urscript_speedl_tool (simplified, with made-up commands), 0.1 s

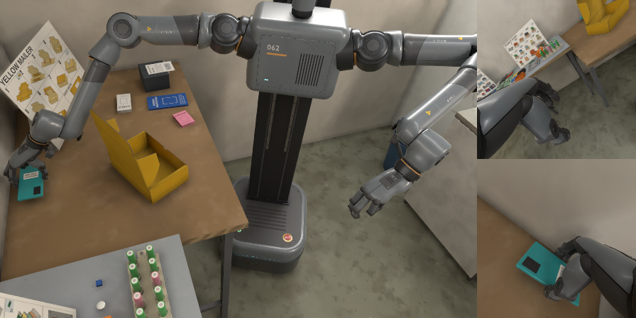R -618 900 744, 0 100 0, -95 0 -32, 67, tips 17 13 124, 28 97 126, 6 97 124, -13 41 57. L 383 767 572, 0 100 1, 89 0 45, 60, tips 17 -9 123, 27 -84 124, 6 -85 124, -13 -41 67. Base. Camera 1743, 4 72 69, 100 -5 0

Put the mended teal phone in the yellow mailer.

right: speedl(in_tool([-0.031, -0.047, -0.117, 0.00, 0.00, 0.00]), a=5)
right: rq_move(116)
right: set_thumb([0.000, 0.000, 0.000])
right: set_index([0.000, 0.000, 0.000])
right: set_middle([0.000, 0.000, 0.000])
right: set_ring([0.000, 0.000, 0.000])
left: speedl(in_tool([0.000, 0.000, 0.000, 0.00, 0.00, 0.00]), a=5)
left: rq_move(98)
left: set_thumb([0.000, 0.000, 0.000])
left: set_index([0.000, 0.000, 0.000])
left: set_middle([0.000, 0.000, 0.000])
left: set_ring([0.000, 0.000, 0.000])
set_base([0.000, 0.000, 0.00])
